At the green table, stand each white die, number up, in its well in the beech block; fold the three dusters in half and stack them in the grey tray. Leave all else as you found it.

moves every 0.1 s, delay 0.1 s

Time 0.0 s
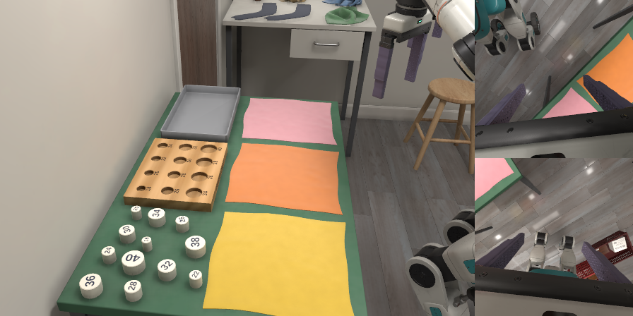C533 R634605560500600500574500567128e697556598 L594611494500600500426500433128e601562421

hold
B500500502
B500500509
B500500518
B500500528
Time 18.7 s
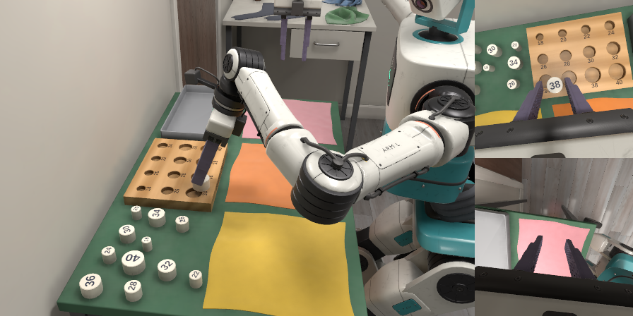C533 R543621565498600491599500488050e607571609 L481642447466594504513500599048e533596377

L500511500
L500509500
L500507500
L500504500
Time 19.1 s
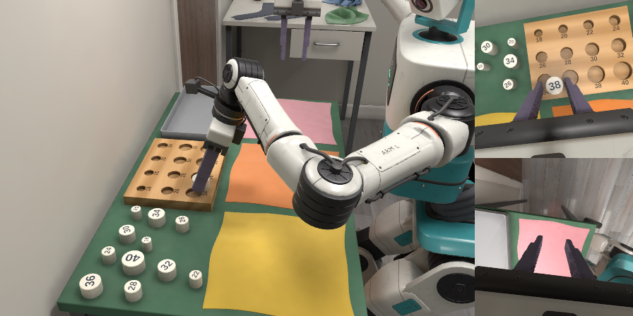C533 R543621565498600491599500488050e607571609 L481646447466594504513500599048e533598376

L500502500
hold
hold
hold
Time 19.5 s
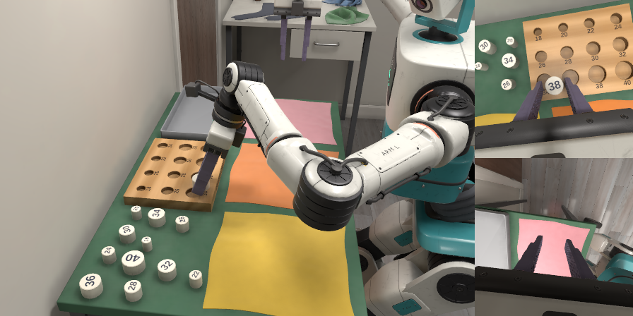C533 R543621565498600491599500488050e607571609 L481647447466594504513500599048e533598376

L500500500500500500485
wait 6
L500500500500500500496
hold
hold
L500497500
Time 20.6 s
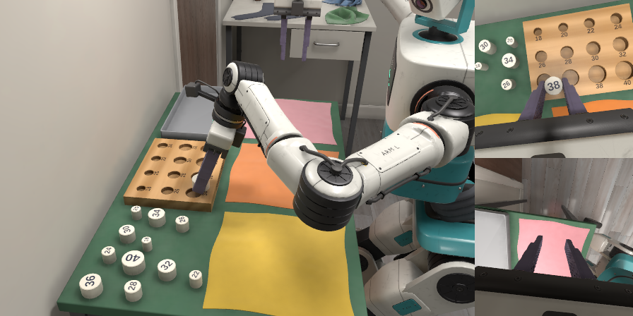C533 R543621565498600491599500488050e607571609 L481647447466594504513500599037e533598376

L500494501
L500493505
L501493511
L500496519
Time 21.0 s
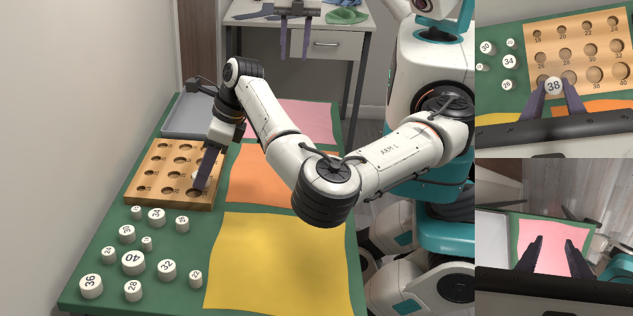C533 R543621565499600491599500488050e607571609 L481644449466594504513500599037e532597378

L500499526
L500500530
L500499532e486496525
L500500531e487495526
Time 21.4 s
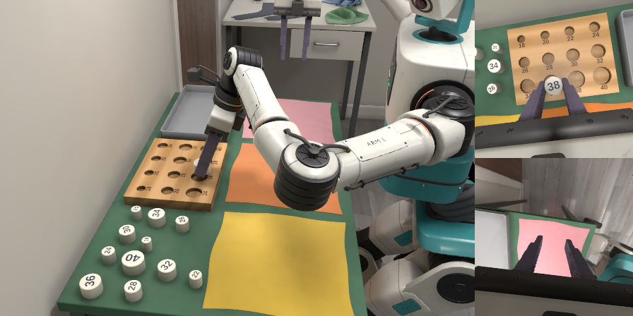C533 R543621565499600491599500488050e607571609 L481644462466594504513500599037e525596389

L501500528
L501501521
L500502514
L500504507
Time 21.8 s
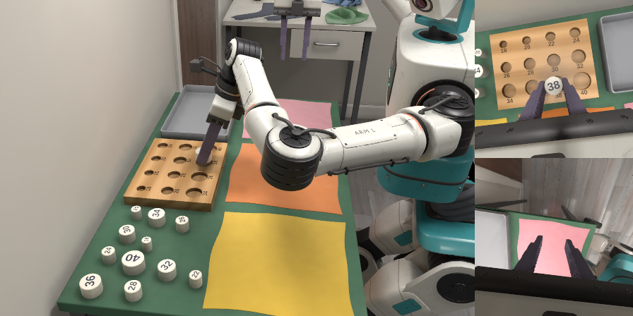C533 R543621565499600491599500488050e607571609 L482644471466594504513500599037e522596397

L500505502
L500504500
L500503500
hold
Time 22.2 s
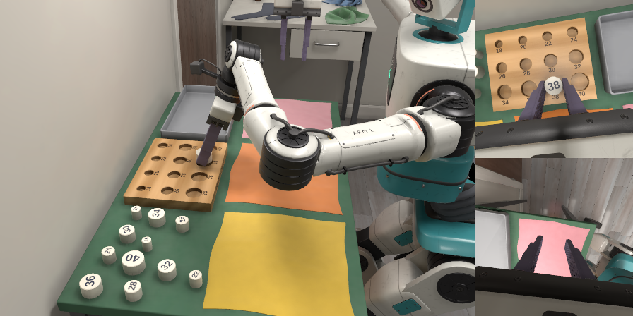C533 R543621565499600491599500488050e607571609 L481646472466594504513500599037e522596397

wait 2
L500500499
L500501499
L500502499
L500503499
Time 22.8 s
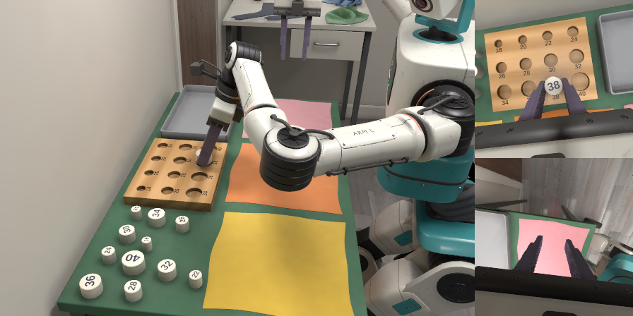C533 R543621565498600491599500488050e607571609 L482647472466594504513500599037e522597397

L500504500
L500503500
L500502500
hold
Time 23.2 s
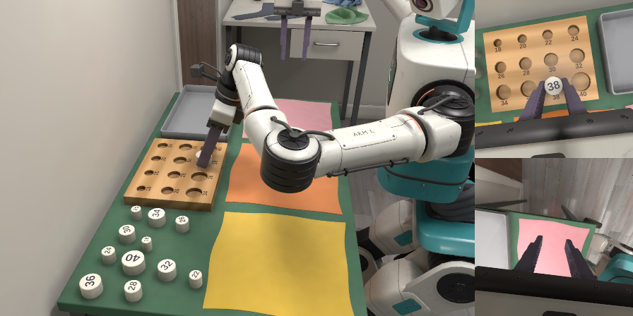C533 R543621565498600491599500488050e607571609 L481648472466594504513500599037e522597397

hold
L500502501
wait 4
L500501501500500500514
L500500500500500499511
hold
hold
hold
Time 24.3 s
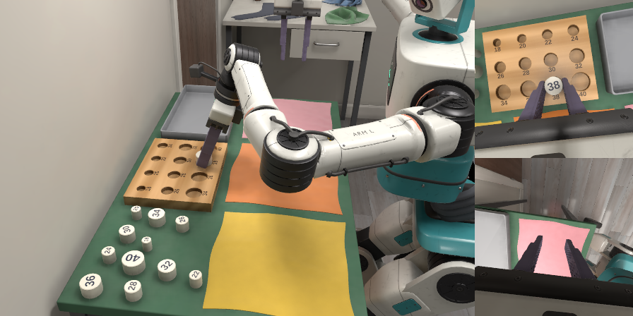C533 R543621565499600491599500488050e607571609 L481648472467594504513500599050e522597397

hold
hold
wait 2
L500496500
L500491500
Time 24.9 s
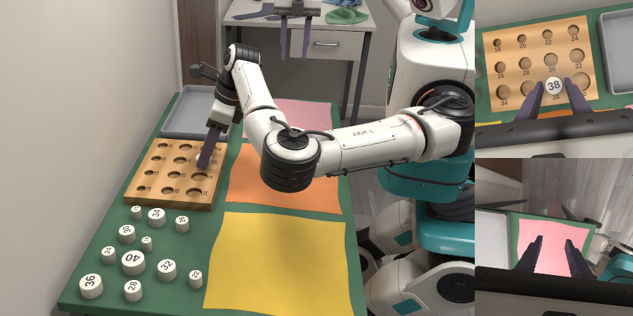C533 R543621565498600491599500488050e607571609 L481647472467594504513500599048e522597397

L500487500
L500486499
L498487493
L495490487
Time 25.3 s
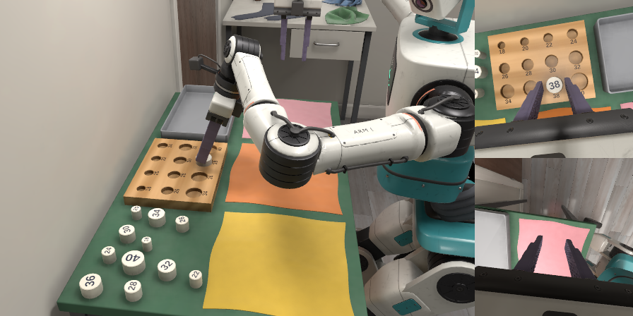C533 R543621565498600491599500488050e607571609 L481642471466594504513500599048e522594397

L493495480
L491498474
L489500469
L487500464
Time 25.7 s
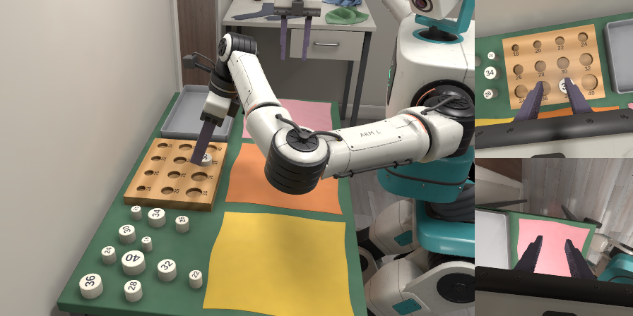C533 R543621565498600491599500488050e607571609 L478640461466594504513500599048e526595389

L485500460
L484500457
L484500455
L484500453
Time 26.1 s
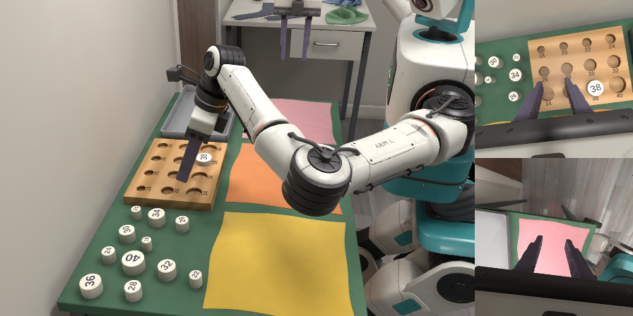C533 R543621565498600491599500488050e607571609 L471640443466594504513500599048e533596377

L483500453
L483500453
L484500454e516498484
L484500455
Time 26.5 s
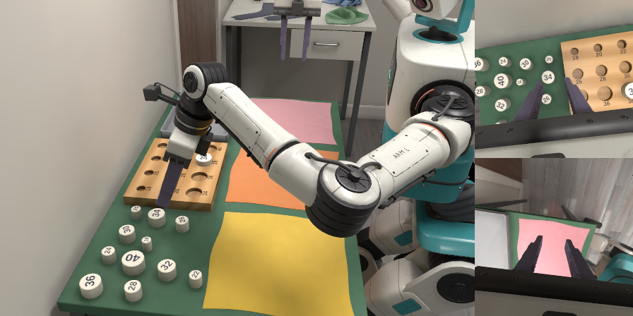C533 R543621565498600491599500488050e607571609 L464640423467594505513500599048e540596369

L485500458
L486500461
L487500465
L489501470
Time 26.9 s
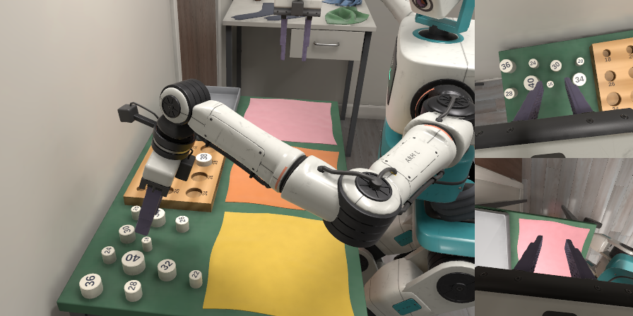C533 R543621565498600491599500488050e607571609 L458640404467594505513500599048e544596366

L491504476
L493507482
L496511489
L499513495
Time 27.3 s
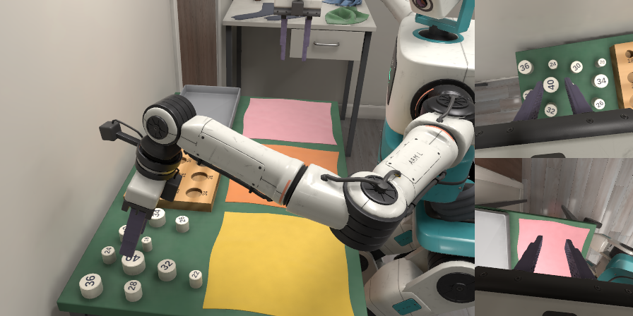C533 R543621565498600491599500488050e607571609 L454642395467594505513500599048e545597365

L499514498
L500515499
L500514500
L500512500
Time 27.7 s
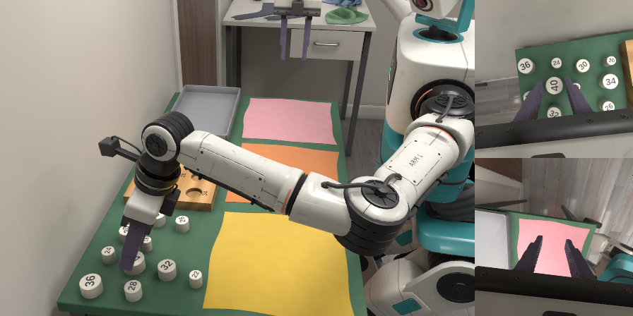C533 R543621565498600491599500488050e607571609 L454648394467594504513500599048e545599364

L500509500
L500506500
L500503500
hold
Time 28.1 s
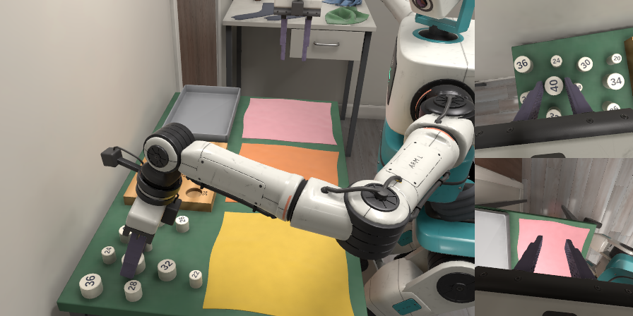C533 R543621565498600491599500488050e607571609 L454652394466594504513500599048e546599364

hold
L500500500500500500486
hold
hold
hold
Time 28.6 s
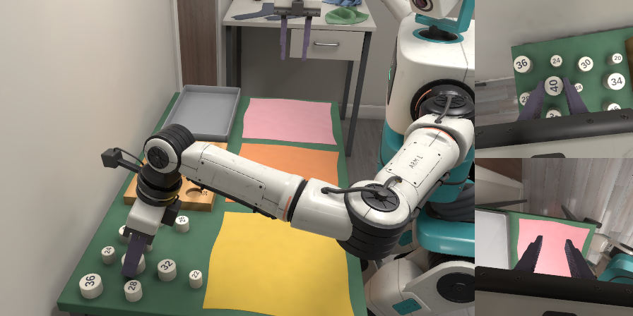C533 R543621565498600491599500488050e607571609 L454652394466594504513500599039e546599364

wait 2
L500496500
L500493500
L500491501
L500492501
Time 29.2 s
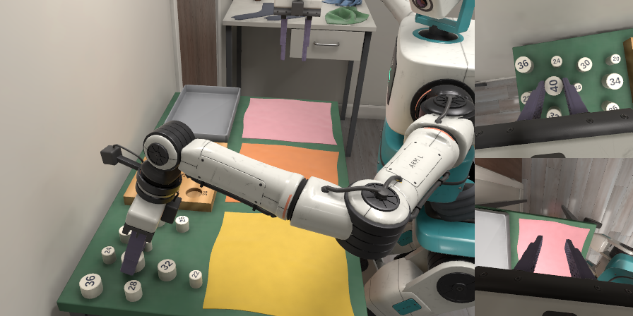C533 R543621565499600491599500488050e607571609 L454650394466594504513500599039e546599364

L500495500
hold
hold
L500495500
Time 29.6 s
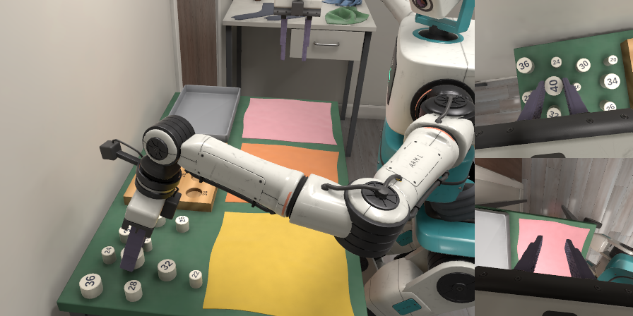C533 R543621565499600491599500488050e607571609 L454648394466594504513500599039e545598364

L500491500
L501487502
L501484504
L502485509
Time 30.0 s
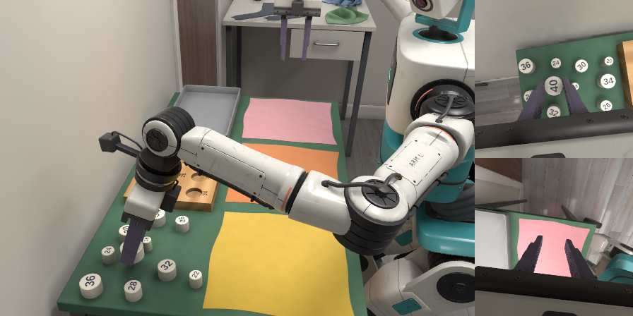C533 R543621565499600491599500488050e607571609 L454643395466594504513500599039e545597365

L505489514
L507495521
L508498526
Re500500499 L510500531e496497504
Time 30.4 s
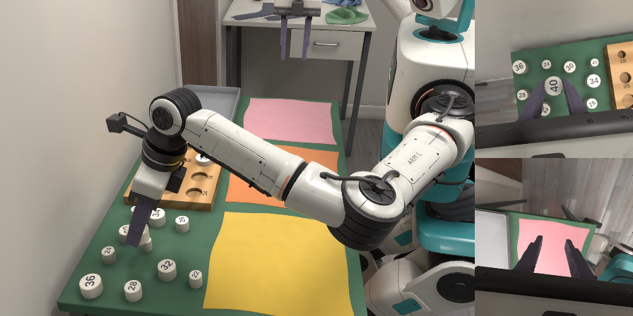C533 R543621565499600491599500488050e607571609 L457640403466594504512500599039e543597366

L511500535
L512500538
L514501541
L515501544
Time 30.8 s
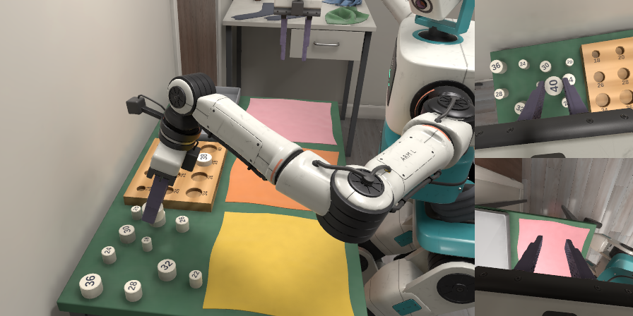C533 R543620565498600491599500488050e607571608 L462640420466594504512500599039e540596369

L514500546
L515500547
L515500548
L515500548e482496525
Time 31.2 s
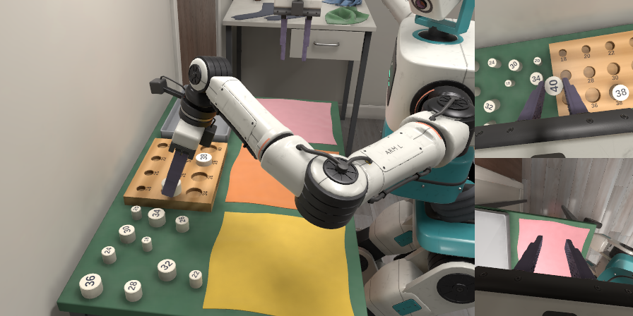C533 R543621565499600491599500488050e607571608 L469640441466594504512500599039e532596378

L515500547e483494526
L515500546
L515500545
L514500543
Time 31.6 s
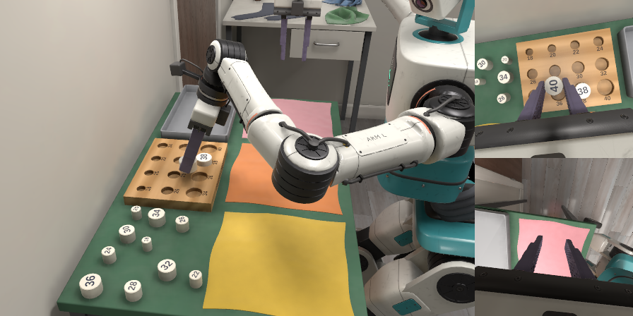C533 R543621565499600491599500488050e607571608 L475640461466594504512500599039e525594391

L513500540
L511500536
L510500533
L509500529
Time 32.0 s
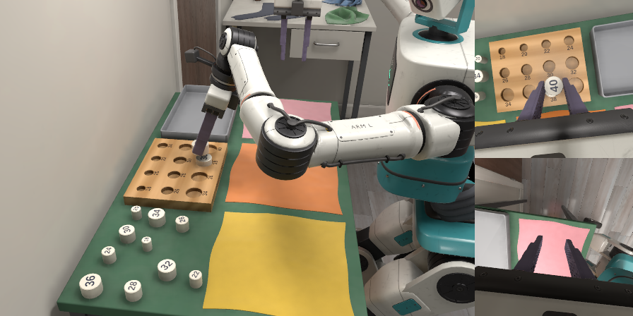C533 R543621565499600491599500488050e607571608 L480640478467594504512500599039e520594404

L508500524
L506502517
L504505512
L502509506
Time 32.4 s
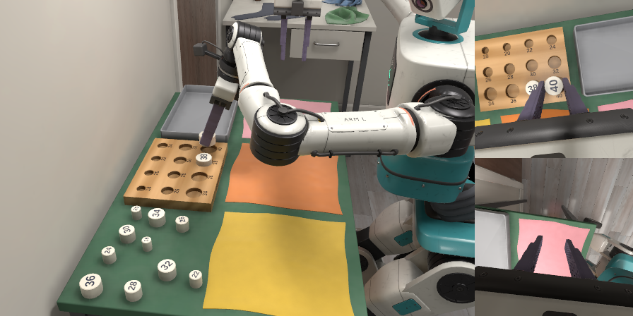C533 R543621565499600491599500488050e607571608 L483641486466594504512500599039e518594411

L501511502
L500510501
L499506500
L500503500
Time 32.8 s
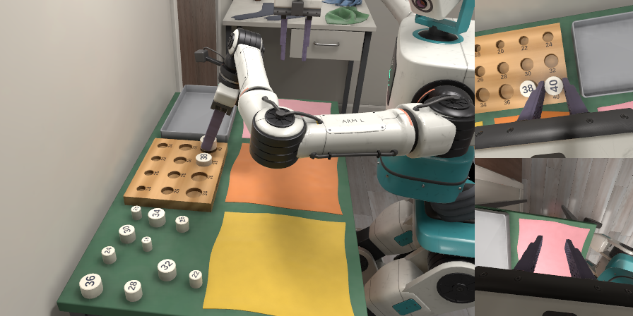C533 R543621565498600491599500488050e607571608 L483645487466594504513500599039e518596411

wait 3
L500500500
L500501500
L500502500
L500503500
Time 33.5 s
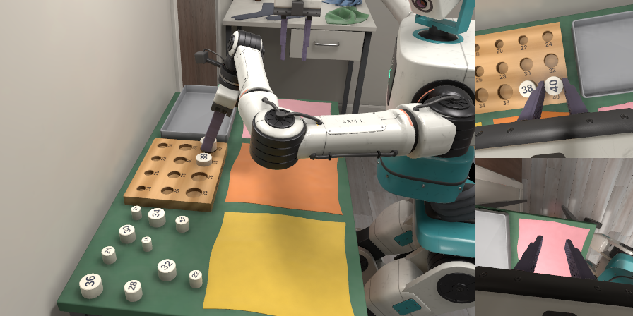C533 R543621565498600491599500488050e607571608 L483646487466594504513500599039e518596411

L500503500
L500503500
L500502500
hold
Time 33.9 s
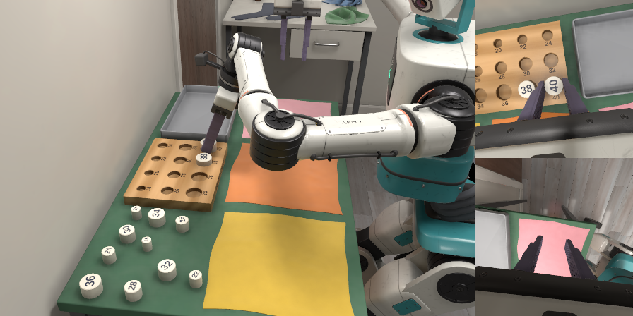C533 R543621565498600491599500488050e607571608 L483647487466594504513500599039e518597411

hold
L500500500500500501514
L500500500500500501507
L500500500500500500500
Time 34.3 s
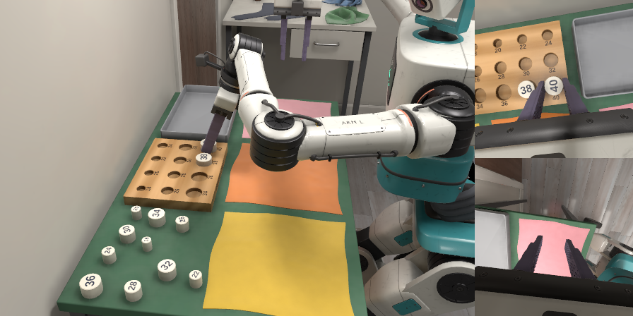C533 R543621565498600491599500488050e607571608 L483647487466594504513500599039e518597411

hold
hold
hold
hold
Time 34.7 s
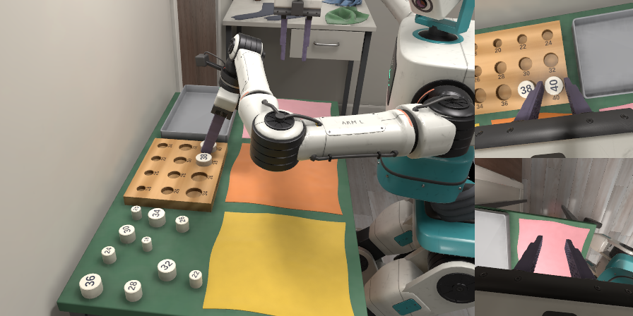C533 R543621565498600491599500488050e607571608 L483647487466594504513500599046e518597411

hold
L500496500
L500492500
L500488500
L499486499
L498487495
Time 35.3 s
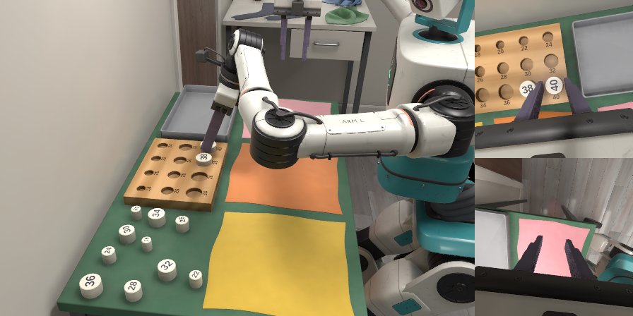C533 R543621565498600491599500488050e607571608 L483643487466594504513500599046e518594411

L496490490
L494495484
L491499480
L489500476
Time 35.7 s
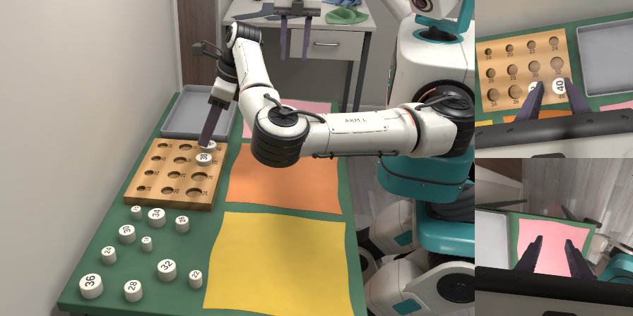C533 R543621565498600491599500488050e607571608 L481640481466594504513500599046e519594406

L488500472
L487500467
L485500464
L483500461
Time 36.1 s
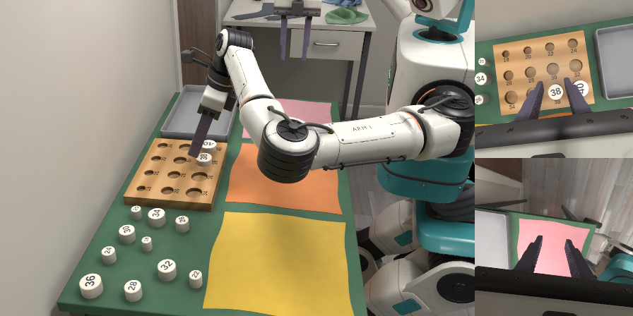C533 R543621565498600491599500488050e607571609 L475640468466594504513500599046e523595395

L482500459
L481500457e515498472
L481500455
L480499453
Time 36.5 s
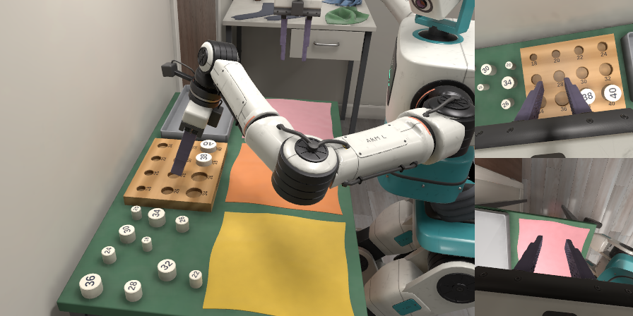C533 R543621565498600491599500488050e607571608 L467640449466594504513500599046e529595383

L480500453
L480500453
L480500453
L480500453
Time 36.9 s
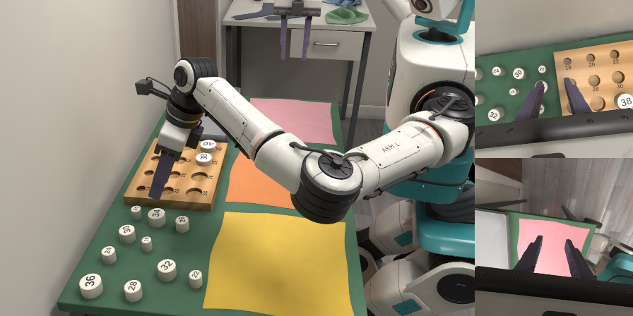C533 R543621565498600491599500488050e607571608 L459640429466594505513500599046e535596375

L480500454
L481499455
L482500456
L482500460
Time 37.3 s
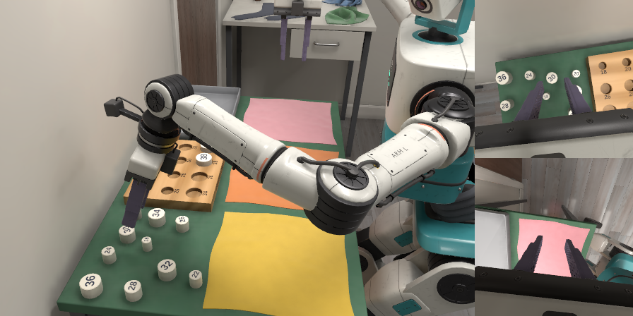C533 R543621565498600491599500488050e607571608 L450640408466594505513500599046e537596372

L483500462
L485499465
L487499468
L488500473
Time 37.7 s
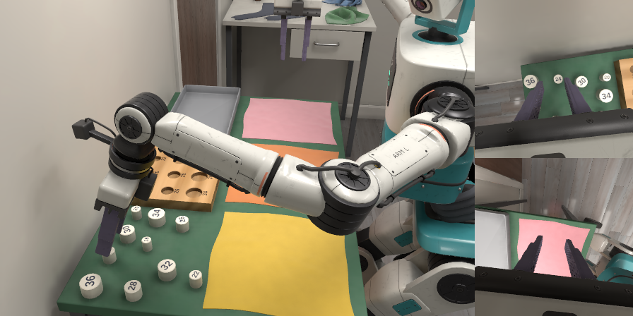C533 R543621565498600491599500488050e607571608 L443640392466594505513500599046e536596373

L489501477
L492504481
L494507486
L496511492
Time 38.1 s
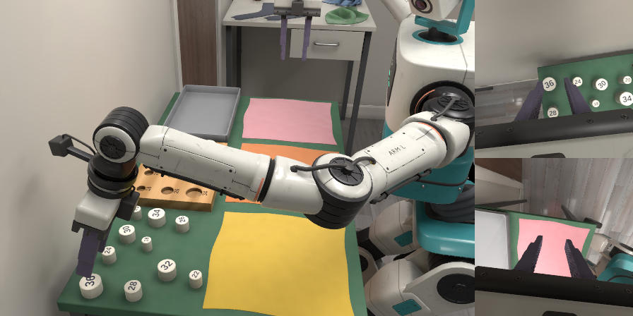C533 R543621565498600491599500488050e607571608 L439641382466594505513500599046e535596375

L498513496
L499515498
L500515499
L500514500
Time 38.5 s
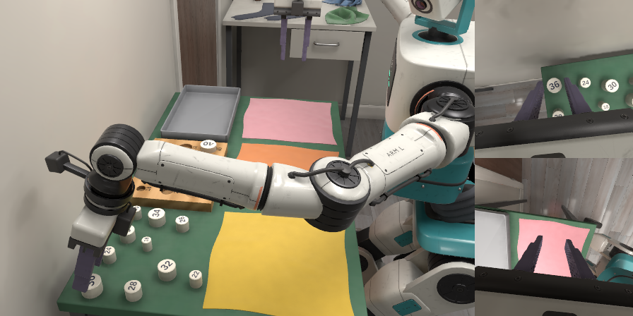C533 R543621565498600491599500488050e607571608 L438647381466594504513500599046e535598374

L501512500
L500509500
L500506500
hold
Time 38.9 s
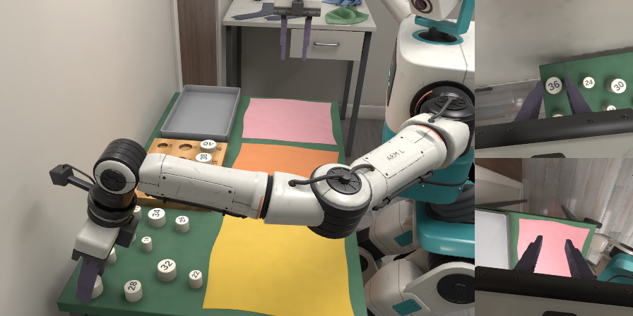C533 R543621565498600491599500488050e607571608 L438652380466594504513500599046e536599374

L500501500
hold
hold
L500500500500500500484
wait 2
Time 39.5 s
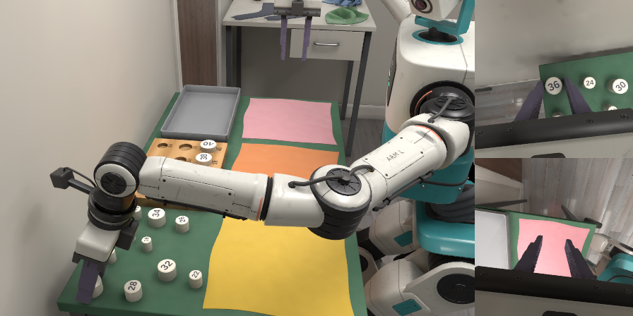C533 R543621565498600491599500488050e607571608 L438652381466594504513500599042e536600374

hold
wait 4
L500496500
L500492500
L500486501
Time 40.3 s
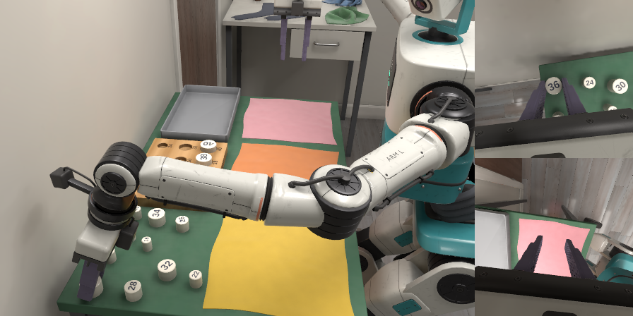C533 R543621565499600491599500488050e607571608 L438651380466594504513500599035e536599374

L500483501e498490502
L501482501
L502482503
L504486509
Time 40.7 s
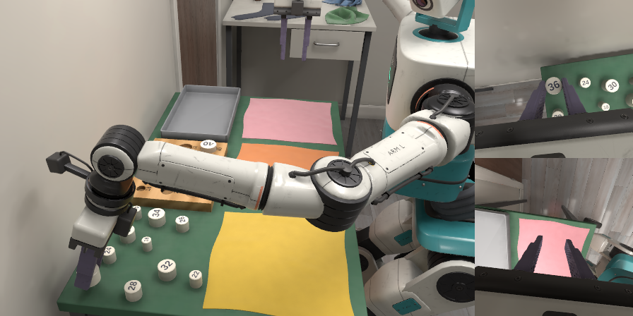C533 R543621565499600491599500488050e607570609 L439644381466594504513500599035e535595374

L507490515
L511495519
L514499524
L516501529
